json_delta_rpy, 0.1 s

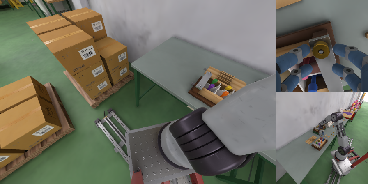R 409 -506 97, -4 12 -99, -95 -32 0, 36, tips 19 -26 147, 18 26 147, -18 25 146, -18 -25 146. Base. Camera 292 175 519, 54 -12 -83, -21 -98 0

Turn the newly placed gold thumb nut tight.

{"arm": {"position": {"x": -2.8, "y": -2.5, "z": -0.1}, "rotation": {"roll": 0.0, "pitch": 0.0, "yaw": 12.3}}}
